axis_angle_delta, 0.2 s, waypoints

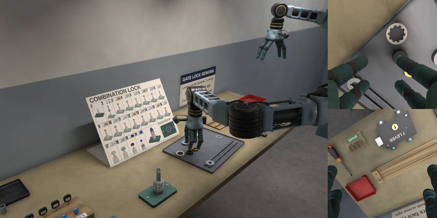R 471 -198 379, 0 0 -100, 44 90 0, 112, tips 19 -66 131, 19 66 131, -19 66 131, -19 -66 131. L 491 360 76, 0 1 -100, 81 -58 -1, 36, tips 18 26 131, 19 -26 131, -19 -25 131, -19 26 131. Base. Camera -143 1153 660, 66 -64 -39, -69 -72 2

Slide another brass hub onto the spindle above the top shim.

right position: 0.0 0.0 0.0; rotation: 0.98 0.21 0.01 0.1
left position: 1.3 -4.8 -2.0; rotation: -0.11 -0.07 -0.99 3.7; gripper: 3.6; thumb: 0.0 0.0 0.0; index: 0.0 0.0 0.0; middle: 0.0 -0.1 0.0; ring: 0.0 0.1 0.0
base: 0.0 0.0 0.0
